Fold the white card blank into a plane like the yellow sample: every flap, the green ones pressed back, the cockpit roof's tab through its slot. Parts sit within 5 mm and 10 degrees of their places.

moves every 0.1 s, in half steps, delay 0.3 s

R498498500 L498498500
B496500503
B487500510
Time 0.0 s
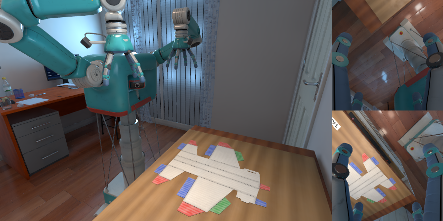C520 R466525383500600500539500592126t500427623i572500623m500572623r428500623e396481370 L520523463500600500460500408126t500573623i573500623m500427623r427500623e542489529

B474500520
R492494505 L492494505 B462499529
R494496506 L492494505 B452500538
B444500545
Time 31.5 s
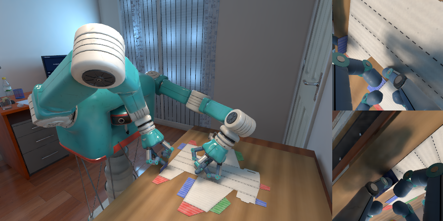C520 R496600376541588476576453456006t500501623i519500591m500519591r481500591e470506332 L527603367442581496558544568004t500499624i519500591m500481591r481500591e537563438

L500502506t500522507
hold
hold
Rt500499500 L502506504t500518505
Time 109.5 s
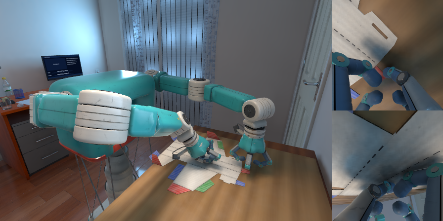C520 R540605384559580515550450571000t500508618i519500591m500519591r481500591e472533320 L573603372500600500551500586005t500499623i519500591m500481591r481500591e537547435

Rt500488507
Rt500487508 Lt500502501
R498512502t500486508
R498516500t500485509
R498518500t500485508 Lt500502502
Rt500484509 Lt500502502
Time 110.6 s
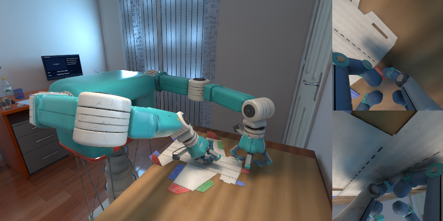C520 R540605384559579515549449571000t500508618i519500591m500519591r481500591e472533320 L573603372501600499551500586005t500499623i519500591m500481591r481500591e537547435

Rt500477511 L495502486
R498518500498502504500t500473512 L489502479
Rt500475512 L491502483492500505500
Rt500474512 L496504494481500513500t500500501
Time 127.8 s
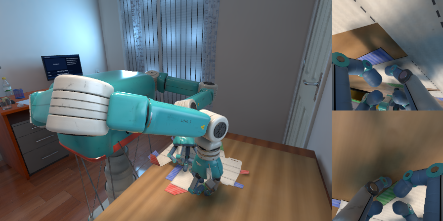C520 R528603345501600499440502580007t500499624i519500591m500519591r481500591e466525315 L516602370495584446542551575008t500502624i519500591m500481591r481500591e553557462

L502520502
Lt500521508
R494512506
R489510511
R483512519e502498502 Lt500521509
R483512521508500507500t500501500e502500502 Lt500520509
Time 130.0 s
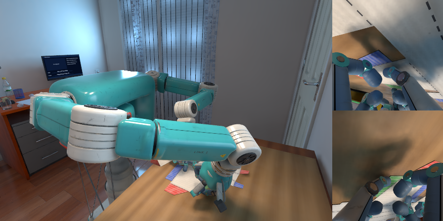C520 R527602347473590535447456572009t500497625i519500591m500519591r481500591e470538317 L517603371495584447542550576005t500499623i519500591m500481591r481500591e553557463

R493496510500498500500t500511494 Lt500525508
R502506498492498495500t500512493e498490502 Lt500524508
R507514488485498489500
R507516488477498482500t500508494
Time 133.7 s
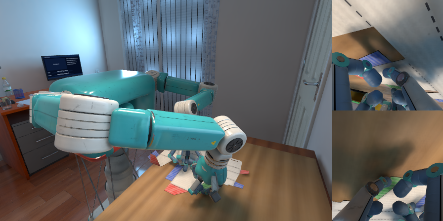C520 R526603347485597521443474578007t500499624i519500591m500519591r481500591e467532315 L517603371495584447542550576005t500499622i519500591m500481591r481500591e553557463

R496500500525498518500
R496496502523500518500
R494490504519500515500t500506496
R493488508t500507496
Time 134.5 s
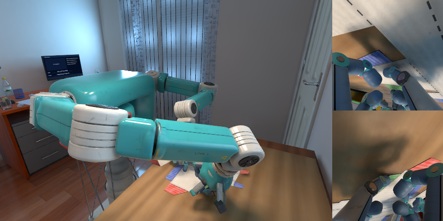C520 R526600347473589536448455572009t500497625i519500591m500519591r481500591e470537317 L517603371495584447542550576005t500499623i519500591m500481591r481500591e553558463

R509514489485498489500t500510494
R509518489477500482500t500504497
R507514492477500482500t500496502
R502506496487500491500t500494504
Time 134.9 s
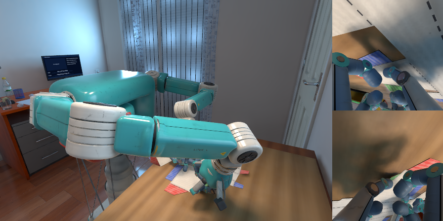C520 R527601346476592530445462574000t500506620i519500591m500519591r481500591e470536317 L517603371495584447542550576005t500499623i519500591m500481591r481500591e553558463

R500500498496500498500t500495504
Rt500497502
hold
R498500502496500498500t500496502
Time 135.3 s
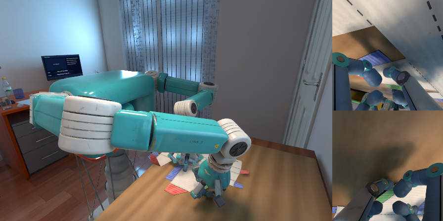C520 R528603344484597520443474578003t500503622i519500591m500519591r481500591e468533315 L517603371495584447542550576005t500499623i519500591m500481591r481500591e553558463

R493500510489500491500t500496502e492478497
R491498515489500491500t500495502e492472499
R491496515500500500500t500496502
R493492510513500511500
R496490506523500518500
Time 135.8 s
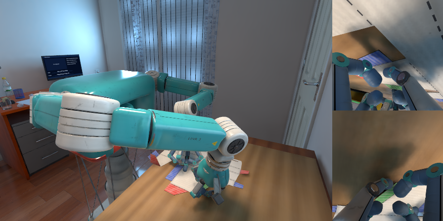C520 R527603345488598515442481579006t500501623i519500591m500519591r481500591e467529315 L517603371495584447542550576005t500500623i519500591m500481591r481500591e553558463

R498490504525500516500t500501500
R498490504519500513500
R495490508513500509500t500504498
R493494510
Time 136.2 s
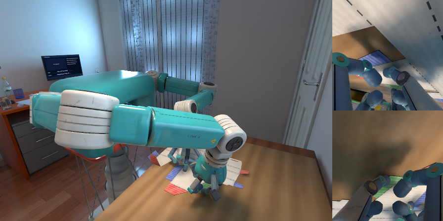C520 R526601347480595525444468577011t500495625i519500591m500519591r481500591e468533315 L517603371495584447542550576005t500499623i519500591m500481591r481500591e553558463

R496498506500500500500t500506497
R504504494494500498500
R511512487488500493500t500509496
R511516487483500487500t500509495
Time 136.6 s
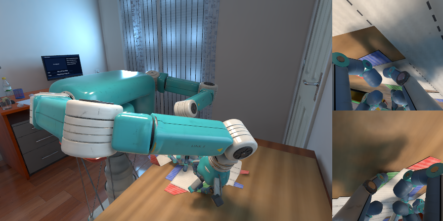C520 R525600348476592532446460574015t500491627i519500591m500519591r481500591e469534316 L517603371495584447542550576005t500499623i519500591m500481591r481500591e553558463

R505514492479500485500t500504498e492476497 Le498506498
R496508504477500484500t500501500 Lt500522508
R491500511485500489500t500498501
R491494511500500500500
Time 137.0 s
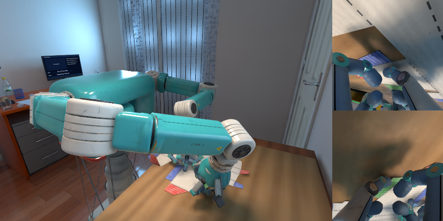C520 R527603346482596523444471577005t500501622i519500591m500519591r481500591e468532316 L517603371495584447542550576005t500499623i519500591m500481591r481500591e553557463

R491492509513500511500t500499501 Lt500521508
R495492508523500516500
R495490508527500518500
R495492508529500520500 Lt500520509
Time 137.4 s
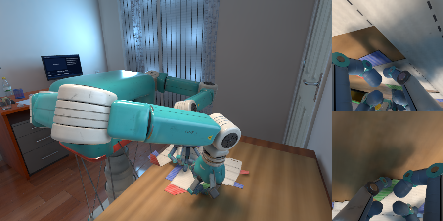C520 R526603347487598517443478579008t500498624i519500591m500519591r481500591e467530315 L517603371495584447542550576005t500500622i519500591m500481591r481500591e553557462

R493494510525498518500
R489496515515498511500
R485496521t500510495 Lt500522509
R482502525t500514494
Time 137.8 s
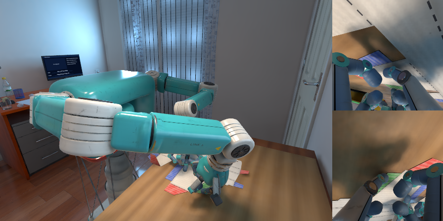C520 R525601348475591534447458574015t500491628i519500591m500519591r481500591e470536316 L517603371495585447542550576005t500499622i519500591m500481591r481500591e553557463

R480508529t500517492e496494498
R476512532t500520491e498498498 Lt500523509
R473518538t500523489 Lt500524509
R473528540t500528487 Lt500522508
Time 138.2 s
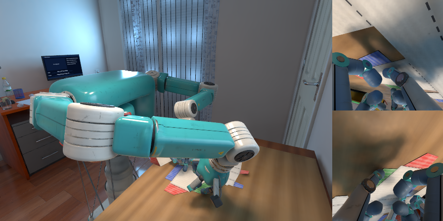C520 R524599349474590536448455573023t500483630i519500591m500519591r481500591e469535316 L517603371495585447542550576004t500498623i519500591m500481591r481500591e553557463

R478530535t500528486 Lt500521507
R480526529t500526486
Rt500523486 Lt500525509
Rt500520486
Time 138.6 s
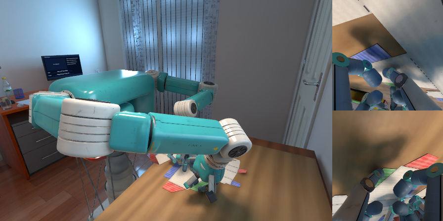C520 R522601352475590535447457573018t500489628i519500591m500519591r481500591e468534315 L516603371494584447542550575004t500498623i519500591m500481591r481500591e553557463

Rt500519486
R495498512t500515488
Rt500503498
Rt500491508
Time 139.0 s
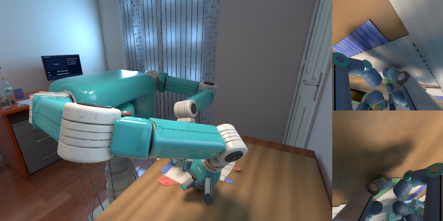C520 R521603354472589537448454572000t500506619i519500591m500519591r481500591e468536315 L516603371495584447542550576005t500499622i519500591m500481591r481500591e553557463

Rt500487510
Rt500489508
Rt500492505 Lt500524509
hold
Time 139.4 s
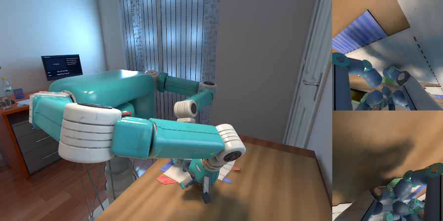C520 R520603355472588537448453571000t500511616i519500591m500519591r481500591e468536315 L517603371495584447542550576005t500499622i519500591m500481591r481500591e553557462

Rt500496502
Rt500497502
Rt500497502
hold
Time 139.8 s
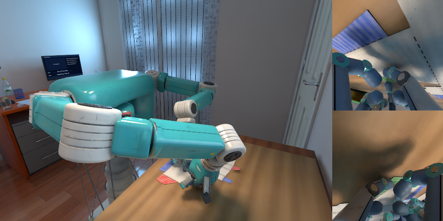C520 R520603355471588538448453571004t500502622i519500591m500519591r481500591e468536315 L517603371495584446542551576005t500499622i519500591m500481591r481500591e553557462

R500494500t500497502 L502502502
R500488500t500496502 L502486502
R500480500 L502478504
R500474502498500498500t500499500 L500478506t500519506
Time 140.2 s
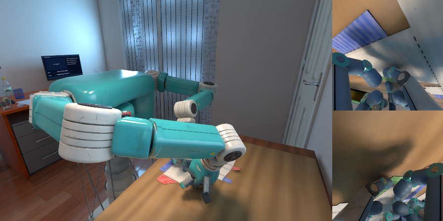C520 R520603355471588538448453571005t500501623i519500591m500519591r481500591e468536315 L517602370495584447542550576007t500501624i519500591m500481591r481500591e553557462

R498480500490502493500t500502499 L495486514502502500500t500514503
R496494500479506487500 L490498523500506500500t500508502
R496502500473506482500 L484506531500510500500
R496504500473506482500e490460501 L481510537502510500500t500501500
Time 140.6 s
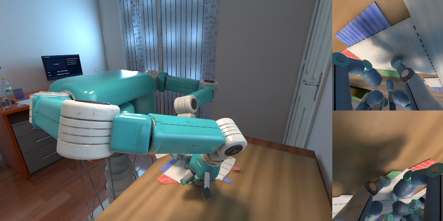C520 R520599355474590535447456573008t500498624i519500591m500519591r481500591e467533314 L516598372494585448542549576025t500520631i519500591m500481591r481500591e553554463

R496504498473506482500 L481512537502508500500t500500499
R496504500473506482500 L484512533502508500500t500499499
R496504500473506482500 L489506519500506500500t500499500
R496502500473506482500 L493504508t500498500
